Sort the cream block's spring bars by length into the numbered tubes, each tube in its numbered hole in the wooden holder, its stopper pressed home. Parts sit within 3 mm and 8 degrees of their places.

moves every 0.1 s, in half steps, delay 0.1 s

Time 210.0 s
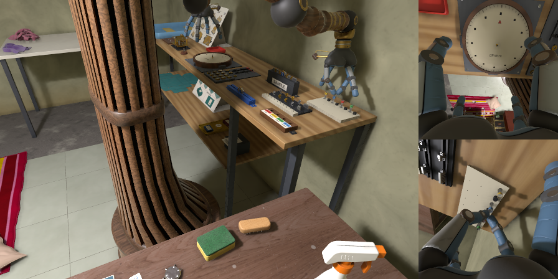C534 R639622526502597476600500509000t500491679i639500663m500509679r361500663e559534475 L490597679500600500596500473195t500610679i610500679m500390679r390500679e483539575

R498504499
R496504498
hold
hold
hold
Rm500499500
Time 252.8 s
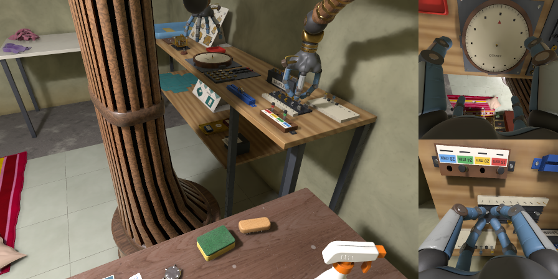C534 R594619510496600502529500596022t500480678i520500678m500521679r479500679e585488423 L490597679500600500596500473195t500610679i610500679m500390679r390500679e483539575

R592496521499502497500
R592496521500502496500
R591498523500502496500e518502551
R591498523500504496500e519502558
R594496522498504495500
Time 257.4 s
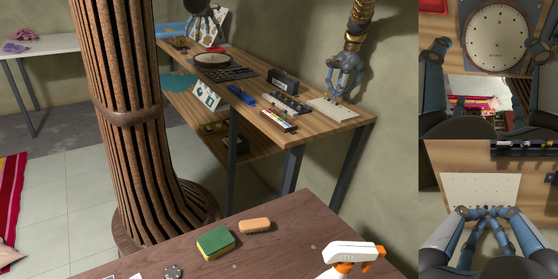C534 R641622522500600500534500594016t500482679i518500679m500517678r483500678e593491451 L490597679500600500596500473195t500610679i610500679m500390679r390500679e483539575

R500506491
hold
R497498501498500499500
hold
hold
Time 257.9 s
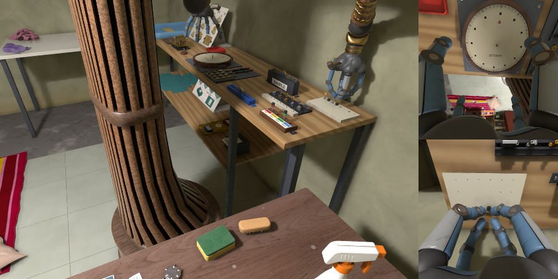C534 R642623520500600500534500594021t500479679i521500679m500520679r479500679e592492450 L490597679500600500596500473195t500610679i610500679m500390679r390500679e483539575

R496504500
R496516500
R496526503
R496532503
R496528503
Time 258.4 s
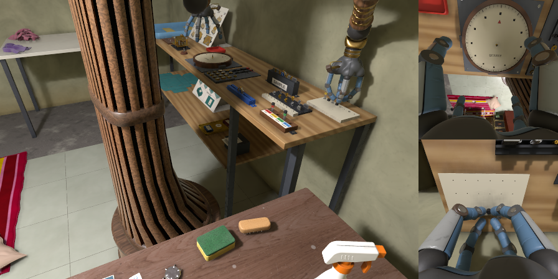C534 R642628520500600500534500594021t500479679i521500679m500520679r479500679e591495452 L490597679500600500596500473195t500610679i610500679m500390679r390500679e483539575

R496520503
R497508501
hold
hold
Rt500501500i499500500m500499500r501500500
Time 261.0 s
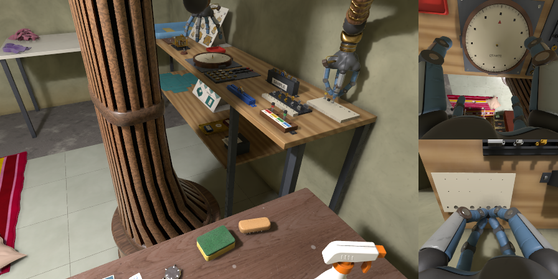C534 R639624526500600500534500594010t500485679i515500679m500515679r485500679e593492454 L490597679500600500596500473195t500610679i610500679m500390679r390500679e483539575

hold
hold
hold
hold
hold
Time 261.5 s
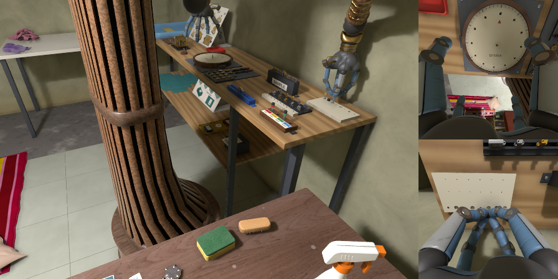C534 R639623526500600500534500594010t500485679i515500679m500515679r485500679e592492454 L490597679500600500596500473195t500610679i610500679m500390679r390500679e483539575

R496500500t500507496i490500494m501490494r508500495
R496506500t500515491i479500487m501479487r519500488
R497510501t500522486i469500478m501469478r529500480
R497514501t500523485i468500477m500468477r530500479
R496520500m500468477
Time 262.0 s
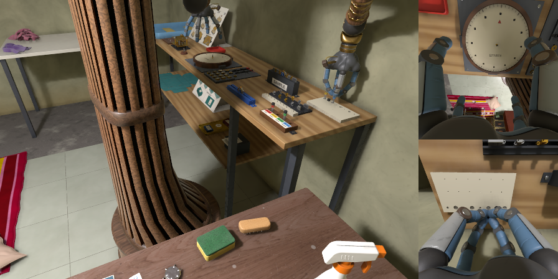C534 R640624526500600500534500594006t500487678i512500678m500513678r487500677e592493455 L490597679500600500596500473195t500610679i610500679m500390679r390500679e483539575

R495524497r530500478
R496528498
hold
hold
R495528497
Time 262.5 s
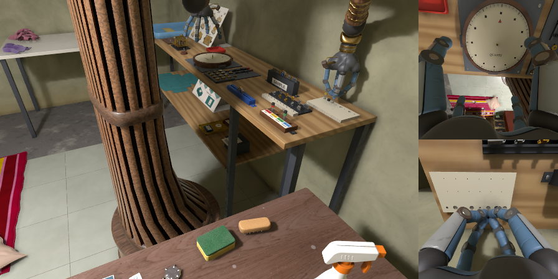C534 R640624527501600500534500594006t500487678i513501678m500514678r487500677e592494456 L490597679500600500596500473195t500610679i610500679m500390679r390500679e483538575

hold
R495526497t500517489i476499484m500475484r523500485
R495512497t500506497i491500496m500491496r508500496
R495500497t500499500i501500500m500501500r499500500
R496504498t500499500m500501500
R496510498t500498499i501500499m500501499r499500499
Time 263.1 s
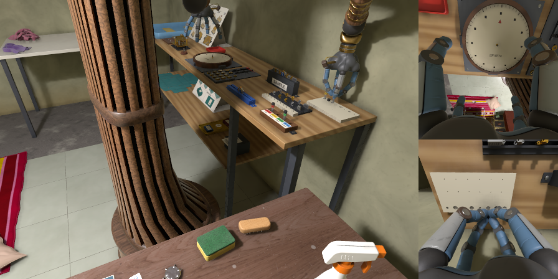C534 R639624526500600500534500594009t500486679i514500679m500515679r486500677e592493455 L490598679500600500596500473195t500610679i610500679m500390679r390500679e483539576

Rt500498500i502500500m500502500r498500500
Rt500501500i499499500m500499500r499500501
Rt500505499i494499498m500494498r504500499
Rt500506498i492500497m500492497r506500498
Rm500493496
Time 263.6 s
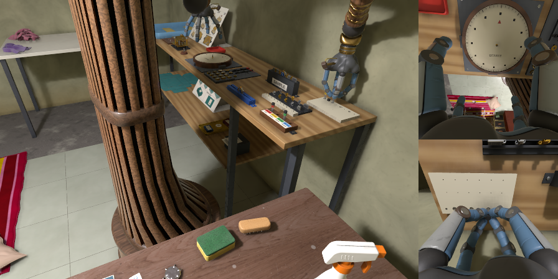C534 R639626526500600500534500594011t500485679i515500678m500516679r484500678e592494455 L490597679500600500596500473195t500610679i610500679m500390679r390500679e483539575

hold
hold
R496494500
R496488500
R498484499e506490505
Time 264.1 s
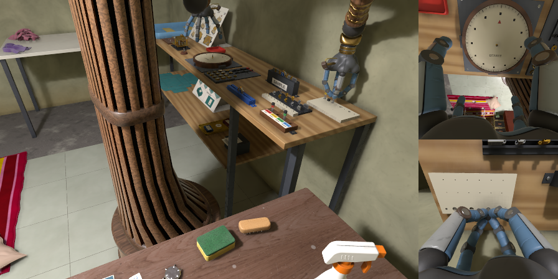C534 R639625526500600500534500594010t500486679i514500678m500515678r485500678e592494455 L490597679500600500596500473195t500610679i610500679m500390679r390500679e483539575

R495480497
R477468487500500504500
R454460470499498511500
R424464449500494520500e498482444
R396474434501488531500e489490438
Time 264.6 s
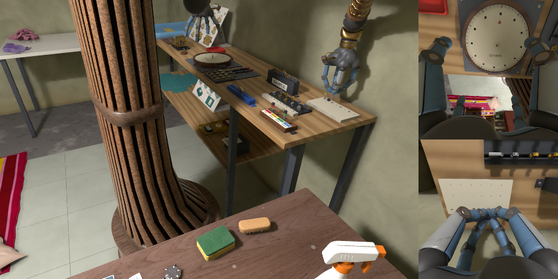C534 R635618523497600500533501594010t500486679i514500678m500515678r485500678e593489448 L490597679500600500596500473195t500610679i610500679m500390679r390500679e483539575

R379476423502478543500e481504436
R371478422507470552500e477516445
R377478432514456555500e470530455
R391474440524444553500e468540470
R413474455533438548500
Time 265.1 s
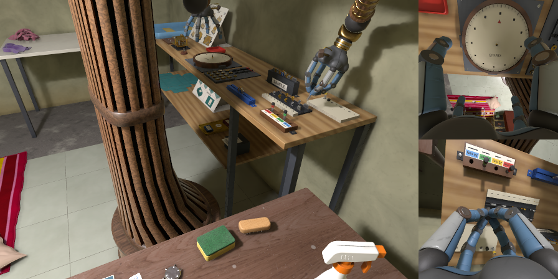C534 R603612504460592499507504600010t500486679i514500678m500515678r485500678e587489429 L490597678500600500596500473195t500610679i610500679m500390679r390500679e483539575

R432476466540436541500
R444478474545436536500
R450480474550438534500e489528510
R451478477557440533500e490528511
R454476476562444533500e486528507
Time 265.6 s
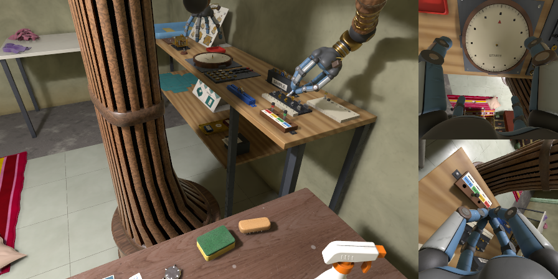C534 R584605494430572497456460581010t500486679i514500678m500515678r485500678e581497425 L490597679500600500596500473195t500610679i610500679m500390679r390500679e483539576

R456476477564448532500e485530508
R456474477568450534500e483532512
R456472477573452537500t500505497m500495497r505500497e482536516
R453468473574460541500e478538514
R443460467570470548500e482534514
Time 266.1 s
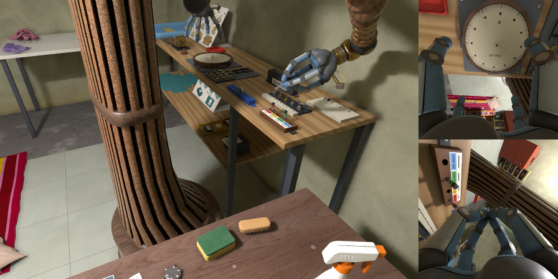C534 R571597487412548497452413513010t500486679i514500678m500515678r485500678e576505424 L490597679500600500596500473195t500610679i610500679m500390679r390500679e483539575

R438454462537484553500e501512521
R445454466471502548500e518496528
R460462472419510535500e525486527
R474480481401510518500e526480521
R484492488396506504500e527474517
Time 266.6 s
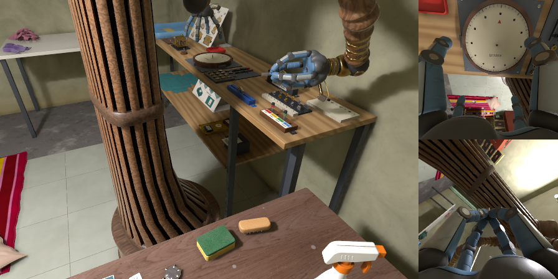C534 R557585478400508495492401507010t500486678i514501678m500516678r485500677e575507427 L490597679500600500596500473195t500610679i610500679m500390679r390500679e483539575

R488496492395504497500e530470521
R490496493394502495500e531468523
R491498496394502495500e531470528
R490500498394504495500e530472530
R493498497394504495500e529470533
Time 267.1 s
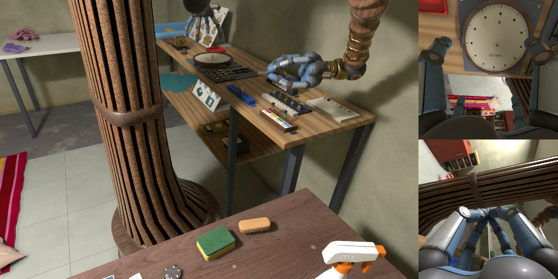C534 R554584476400503495494453588010t500486678i514501678m500516678r485500677e583498431 L490597679500600500596500473195t500610679i610500679m500390679r390500679e483539575

R497508496400506486500e520474518
R503534499418510464500e500480471
R515558501440512443500e488478441
R539578501471510425500e496460443
R559592501494504413500e506442454
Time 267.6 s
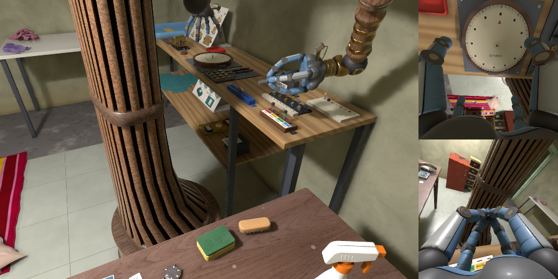C534 R556592475403525495504533594010t500486678i514501678m500516678r485500677e586491427 L490597679500600500596500473195t500610679i610500679m500390679r390500679e483539575

R577592505503500413500e511438468
R587584508504500416500
R579566506504500429500e497470472
R562544505505500447500e481500465
R535524501504500469500e479512470
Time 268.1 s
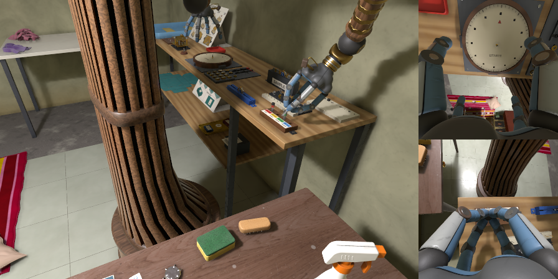C534 R578618476446584496527522594010t500486678i514501678m500516678r485500677e587478418 L490597679500600500596500473195t500610679i610500679m500390679r390500679e483539576

Rt500504498i493500496e490508489
hold
hold
hold
R497498501
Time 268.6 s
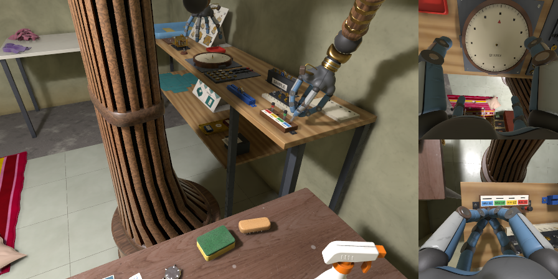C534 R583621476458590498530516594010t500486678i514501678m500516678r485500677e584480414 L490597678500600500596500473195t500610679i610500679m500390679r390500679e483539576

hold
hold
R496502498503498499500i494500497m500495498r504500498
R497506501503494499500t500503498i495500497m500496499r503500499e489520495
R497508501504492500500i496500497m500497499r502500499e486528493
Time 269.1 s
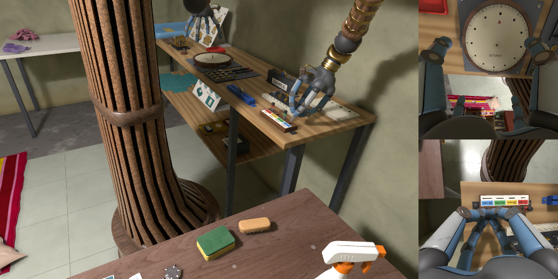C534 R583622476458591498529515594010t500486678i514501678m500516678r484500677e584480414 L490597679500600500596500473195t500610679i610500679m500390679r390500679e483539575

R497506501504492500500t500502499i496500498e486526496
R498502499502494496500e486518491
R498500499501498489500i497500498e486512487
R489498499501500478500e477506469
R481496498501500470500i497500498r502500499e464506454
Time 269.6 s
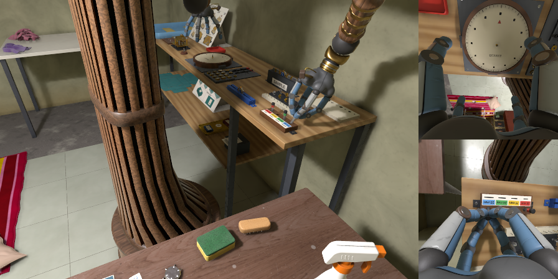C534 R584623476463593498525512596010t500486678i514501678m500516679r484500678e580485410 L490597679500600500596500473195t500610679i610500679m500390679r390500679e483539576

R476496500501500465500m500497499e453516449
R478496501502500468500e449526454
R484498501500500480500i497500499m500498499e459528470
R491500500500500491500t500502499e472524485
R493506501502500492500
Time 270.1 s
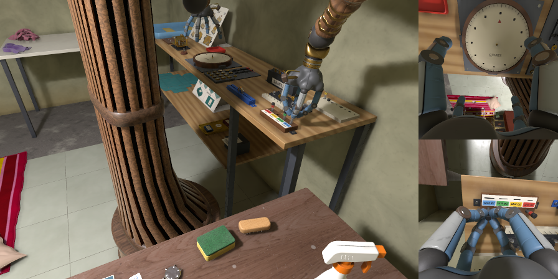C534 R580623476486599499527505596010t500486678i515501678m500516679r484500678e568489398 L490597678500600500596500473195t500610679i610500679m500390679r390500679e483539576

R492508498504500491500
R490510498504500491500
R492512498503500493500
R495512497
R496508498i498500499m500496498
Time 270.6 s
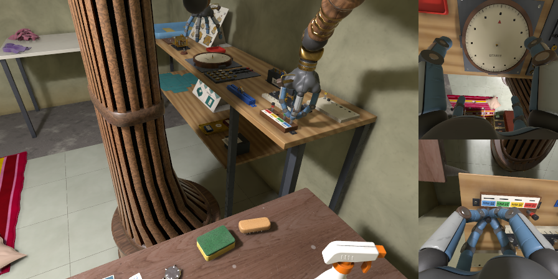C534 R580625476494600502527499596010t500487678i514501678m500516679r484500678e562492394 L490597679500600500596500473195t500610679i610500679m500390679r390500679e483539576

hold
hold
R498500499
Ri499500500
hold
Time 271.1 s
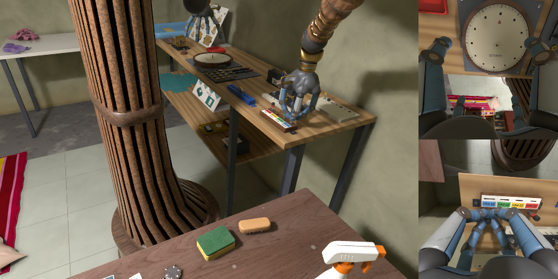C534 R580626476494600502527499596009t500487678i513501677m500515678r484500678e562492394 L490597679500600500596500473195t500610679i610500679m500390679r390500679e483539576

R496492500
R497486501499502502500
R502488501498502508500
R504494502498504514500
R504498502499504517500
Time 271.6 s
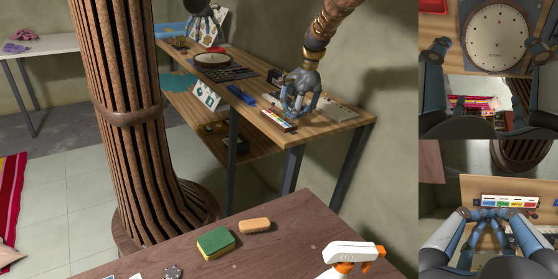C534 R580624476490599502528501596009t500487678i513501678m500515678r484500678e563491394 L490597678500600500596500473195t500610679i610500679m500390679r390500679e483539576

R504500502498504519500
R504498500498504519500
R504498502498506519500
R504498502498506519500
R504498502499504517500
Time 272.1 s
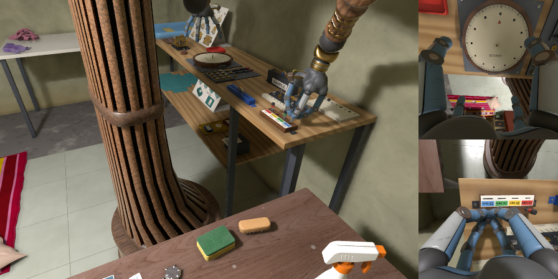C534 R581624476472596501532508594009t500487678i513501678m500515678r484500678e568491400 L490597679500600500596500473195t500610679i610500679m500390679r390500679e483539576

hold
hold
R496498500500500500500
hold
R498500499
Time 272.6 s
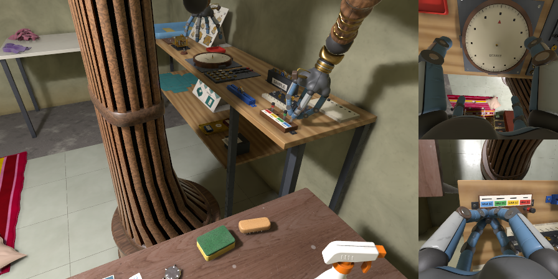C534 R581624476466594501533511594009t500487678i513501678m500515678r484500678e569493402 L490597679500600500596500473195t500610679i610500679m500390679r390500679e483539576

R500502500498500504500t499500500r502501499
R502506501498500508500
R502508501500500509500
R502508501501500507500
R502504501502500501500
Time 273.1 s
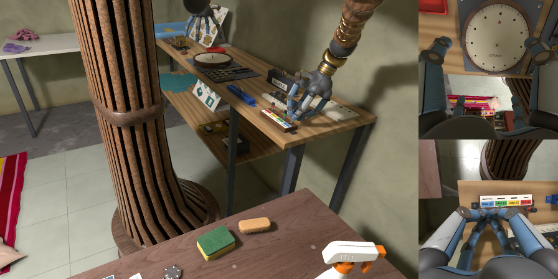C534 R582626476461592501532513594009t500486678i513501678m500515678r484500678e570494405 L490597679500600500596500473195t500610679i610500679m500390679r390500679e483539576

R500500500502500492500
R492498498499500479500
R483496499499500469500e474494466
R480496500501500465500e452510456
R482496500502500468500e453514463
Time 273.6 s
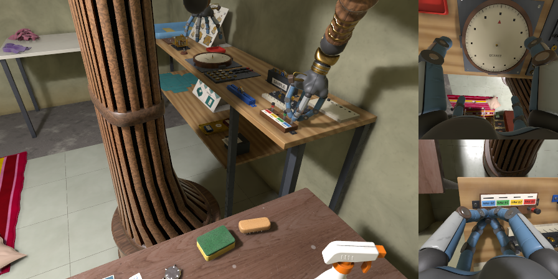C534 R582626476476597501533507594009t500486678i513501678m500515678r484501678e567494400 L490597679500600500596500473195t500610679i610500679m500390679r390500679e483539576

R486498502502500481500
R491500500502500492500
R494504499503500493500r502500499
R494506499504500491500i499499499
R494506499502500490500
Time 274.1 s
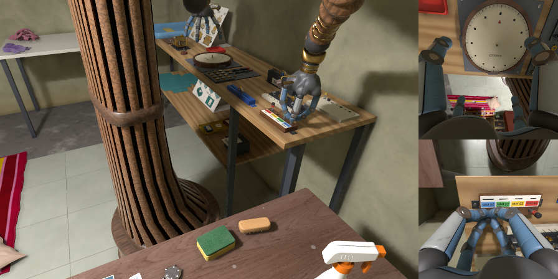C534 R580627476491600504534500594009t500486678i514501678m500515678r484500677e559496394 L490597679500600500596500473195t500610679i610500679m500390679r390500679e483538576

R494506499502500492500i499500499
R494506499
R498504499
hold
hold
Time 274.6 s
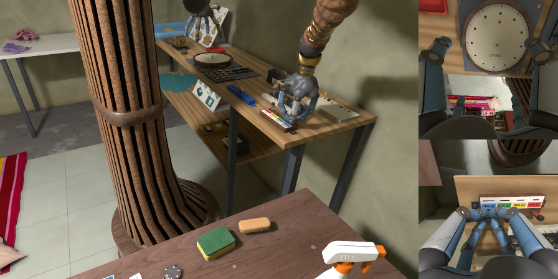C534 R579629476495600505534497594009t500486678i514500678m500515678r485500677e556497392 L490597679500600500596500473195t500610679i610500679m500390679r390500679e483539576

hold
hold
Rm500499500
Ri499500500r501500500
Rt500499500i501500500m500501500r499500500
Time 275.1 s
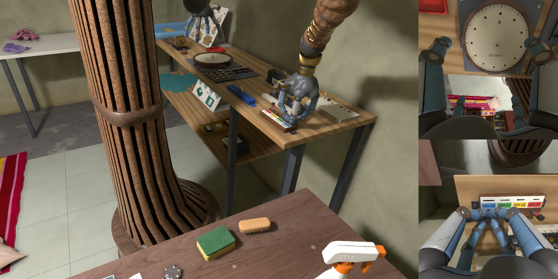C534 R580629476495600505534497594009t500486678i514500678m500515678r485500677e556497392 L490597679500600500596500473195t500610679i610500679m500390679r390500679e483539576

Rt500498500i502500500r498500500
Rt500498500m500502500r498500500
R497500501
Rt500499500i501500500m500501500r501500500
Rt500498500i502500500m500501500r500500501
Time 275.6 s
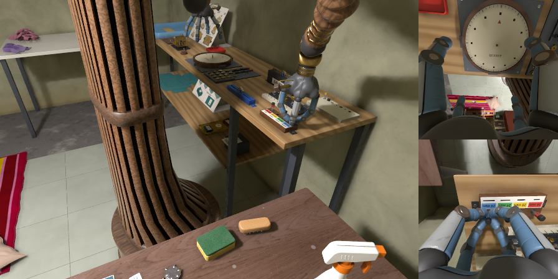C534 R580629476495600505534497594013t500484678i516500678m500517678r483500677e556498392 L490597679500600500596500473195t500610679i610500679m500390679r390500679e483539576

R495498502i502500501r499500501
Rm500501501
Rt500499501i501500501
R496498503
R495498502
